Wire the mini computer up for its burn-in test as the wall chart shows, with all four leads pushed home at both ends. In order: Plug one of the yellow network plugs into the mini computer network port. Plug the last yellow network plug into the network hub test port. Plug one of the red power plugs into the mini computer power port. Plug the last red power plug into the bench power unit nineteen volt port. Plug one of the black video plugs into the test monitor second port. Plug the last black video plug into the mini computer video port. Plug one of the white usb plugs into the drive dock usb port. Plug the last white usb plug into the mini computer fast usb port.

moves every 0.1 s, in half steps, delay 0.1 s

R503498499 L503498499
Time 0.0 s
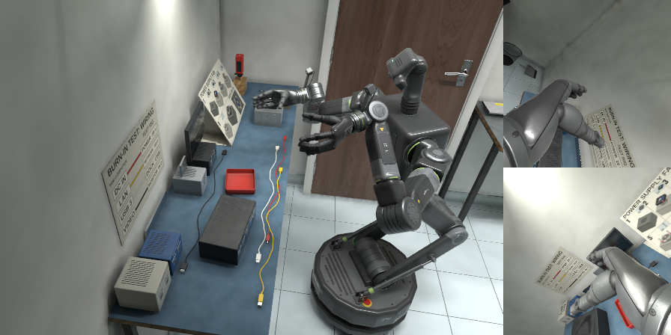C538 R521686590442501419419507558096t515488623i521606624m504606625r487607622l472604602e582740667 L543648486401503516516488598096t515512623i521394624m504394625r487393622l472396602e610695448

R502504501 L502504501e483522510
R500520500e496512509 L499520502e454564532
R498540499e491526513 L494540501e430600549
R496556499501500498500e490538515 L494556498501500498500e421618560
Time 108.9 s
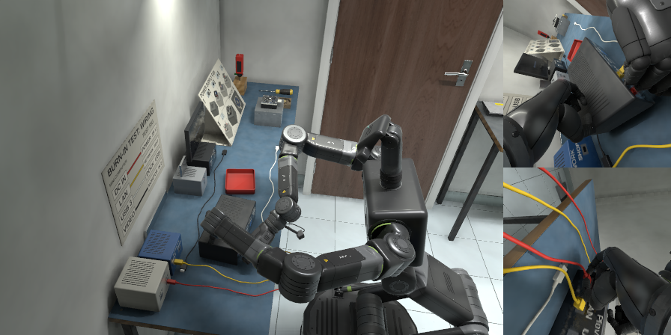C538 R500767470432571517475500403001t518535606i518558608m507546563r490543555l478542551e546709561 L474755480467594509474501403009t517470606i518436607m507456574r490460566l479461560e537702401

Rt500497500i500502500
R499500502500500500500t500496501i500502500 L503510499
R502500501t500495501
R503500502 L503506499
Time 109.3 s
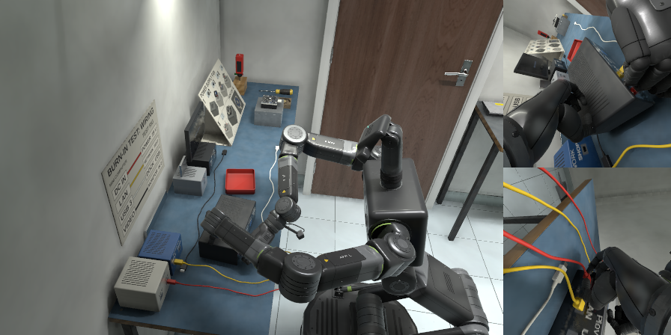C538 R500767470432571517475500403004t518534606i518561609m507546563r490543555l478542551e546709561 L474755480467594509474501403009t517470606i518436607m507456574r490460566l479461560e537702401

R512500501t500495501 L503504499i499496503
R518498498 L502498501
R521488497e501488496 L502490501
R518468498 L502478501499498502500
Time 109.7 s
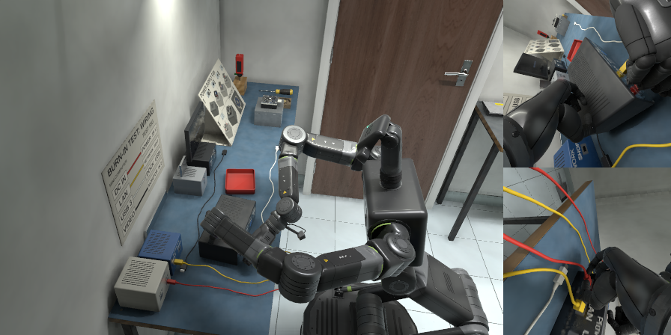C538 R502767469432571517475500403006t518532606i518561609m507546563r490543555l478542551e546709560 L474755480467594509474500403010t517470606i517435608m507456574r490460566l479461560e537701401

R511442505t501497500 L504464501499494504500
R507418515501498503500t500502500m500499503r500498502l500499502 L512450501500488507500i500503498
R497420539i500500499m500498507r500499503l500499503 L519450501499482509500i501504498
R481448574501498503500t499503500m500498507r500498507l501498506e529466568 L522460500498478511500i501503498e524450490
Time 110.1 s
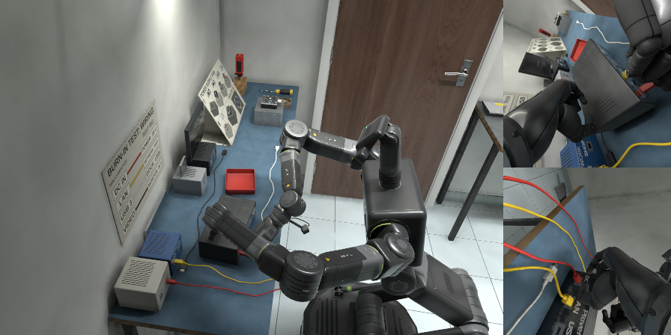C538 R504757470431571517476500403009t519529607i518561609m507545564r490543556l478542551e548702562 L475749480465593507478499402011t517471606i517433610m507456574r490460566l479461560e538698399

R467476598501498503500m500499507l500499504e534482589 L523472501498478511500
R460492611501498503500r500499503l500500502 L523478501498478511500
R462498609501498503500t500501500m499500503r500500502l500500502 L526480501498478511500
R460500608501498503500r500500502 L526480498498476511500
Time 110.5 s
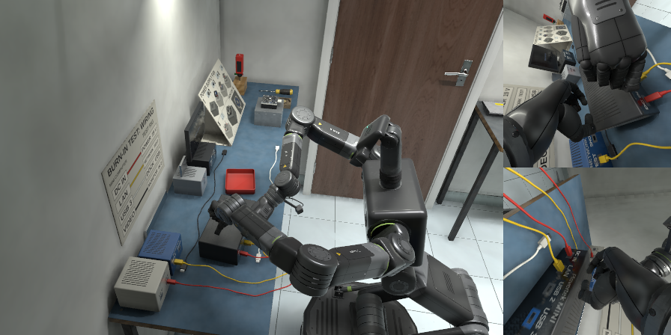C538 R498750487429569516477500403005t518532607i518561608m507543572r490541562l478540556e554697578 L479743480458591500493497400010t517471606i518436608m507456574r490460566l479461560e544688396

R460498608501498503500r500500502 L527480499498476511500e526460498
R460498608501498503500r500500502l501500501 L527480499498476511500e520470499
R460498608501498503500 L527480499498476511500e517476500
R461498607502498504500 L524480500498478511500e516476501
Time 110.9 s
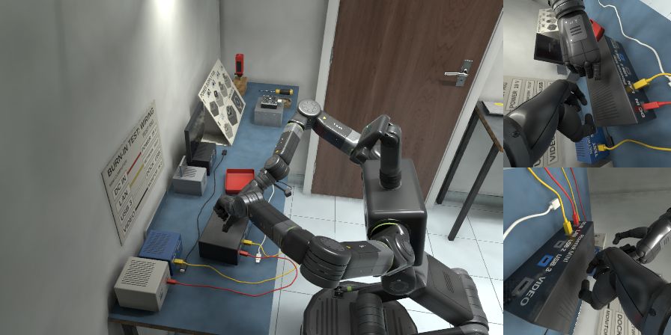C538 R490750509428568515479499402005t518532607i518561608m506543574r490540565l478540558e563698593 L483739479452587491510496401010t517471606i518436608m507456574r490460566l479461560e549680395

R461498607502498504500l500499501 L524482500499478509500e512482503
R461498607 L524482500499476509500e508488503
R460498608501498503500e534484525 L524482500498476511500e503494502
R460496608e530512530 L524480500498476511500e499498504
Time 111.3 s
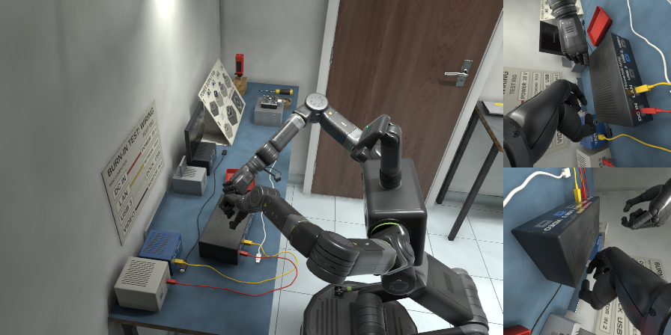C538 R481750530426566515480500402005t518532607i518561608m506543574r490540566l479539559e572696602 L488735478448584482526496403010t517471606i518436608m507456574r490460566l479461560e553676395

R461498607501498503500 L526482498498476511500e497500505
R461500607501496503500 L526482501498476511500e496496509
R462498605502496504500 L524480500498478511500
R462500605502496504500 L524480500498478511500
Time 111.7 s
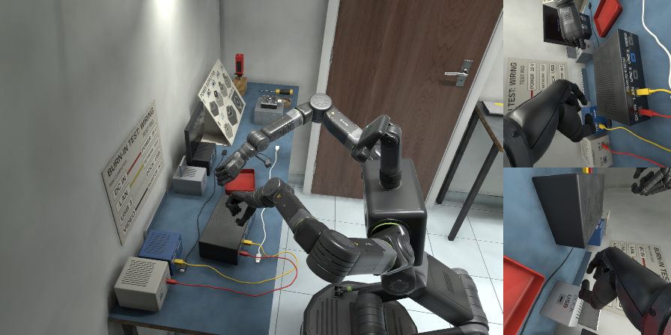C538 R473749552425564514481499402005t518532607i518561608m506543574r490540566l479539559e577702609 L492732478446579472542497409010t517471606i518436608m507456574r490460566l479461560e553675396

R463496601 L523482499498478511500
R467496587502498504500 L521486497497480508500
R475496568 L517488497498484506500
R482498551 L512490496499488504500
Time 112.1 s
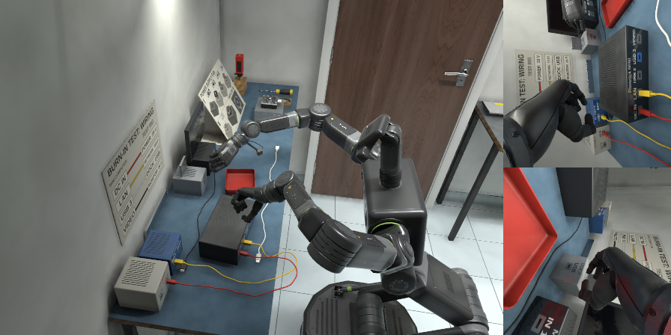C538 R466749570423563513483499401005t518532607i518561608m506543574r490540566l479539559e578714612 L496729478445576464553499415010t517471606i518436608m507456574r490460566l479461560e554671400

R489498531 L508492498e494502508
L506496499499498502500
R500498500
hold
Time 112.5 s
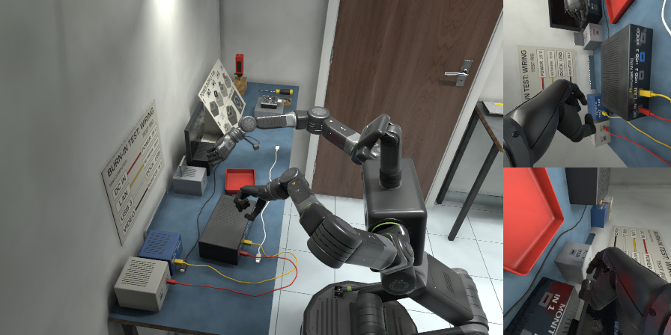C538 R462749580423562513483500401005t518532607i518561608m506543574r490540566l479539559e578717612 L498727477446574460559500419010t517471606i518436608m507456574r490460566l479461560e553670402

hold
hold
hold
R501496496e495494497 L501498496
Re495494497 L501500496
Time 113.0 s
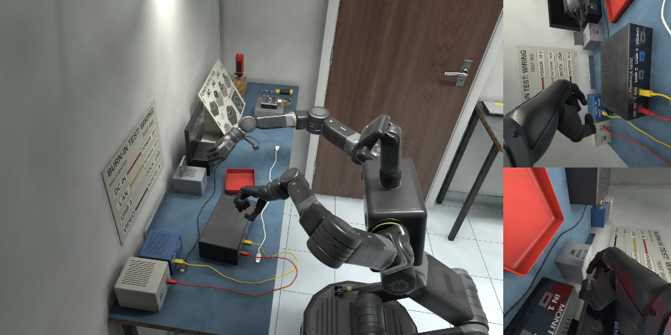C538 R462749580423562513483500401005t518532607i518561608m506543574r490540566l479539559e578717612 L498727477446574460559500419010t517471606i518436608m507456574r490460566l479461560e553670402

R502496494
L502500497
R501496498
hold
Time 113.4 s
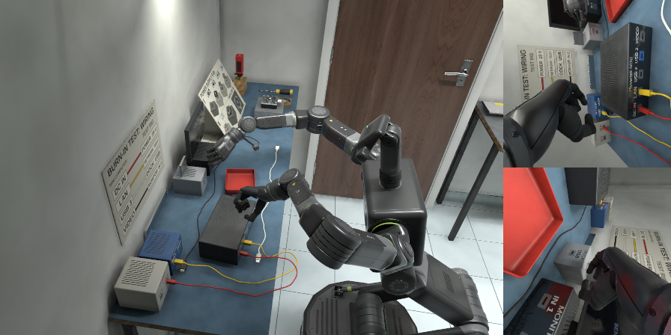C538 R462749579423562513483500401005t518532607i518561608m506543574r490540566l479539559e577716611 L498727477446574460559500419010t517471606i518436608m507456574r490460566l479461560e553670401

hold
B500494500
B500482500
B499469501
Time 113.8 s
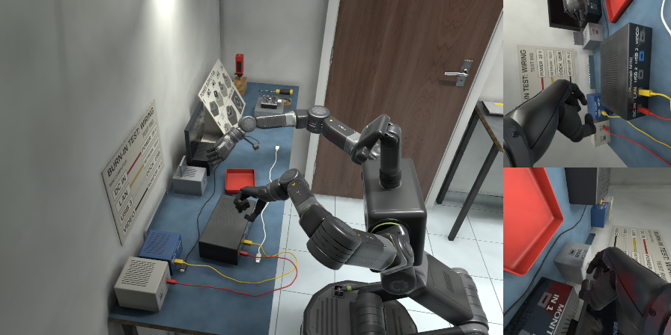C538 R462749580423562513483500401005t518532607i518561608m506543574r490540566l479539559e577716612 L498727477446574460559500419010t517471606i518436608m507456574r490460566l479461560e553671402

R503500509499498502500 B499457501
B499449500
R503498502 B499442500
B498441501
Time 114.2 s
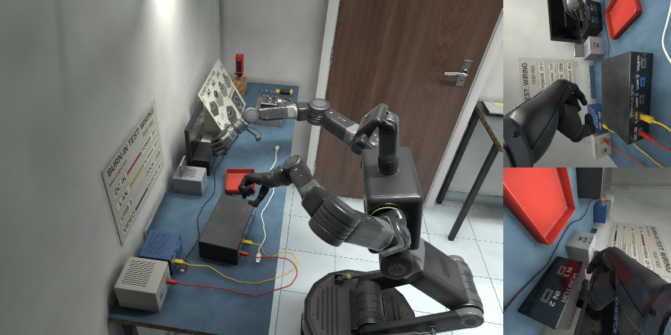C538 R466749600422562513484500401005t518532607i518561608m506543574r490540566l479539559e580717629 L502727497446574460559500419010t517471606i518436608m507456574r490460566l479461560e556670419

B499444501
B499448500
B499457500
B499469500
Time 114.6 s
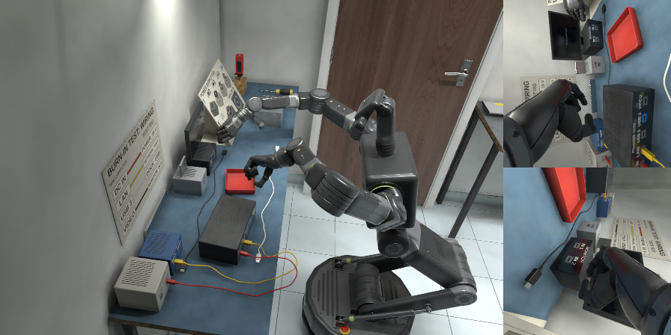C538 R469749621422562512485500401005t518532607i518561608m506543574r490540566l479539559e584717652 L506727518446573459559499420010t517471606i518436608m507456574r490460566l479461560e561670442

L501498491 B500481500
hold
hold
hold
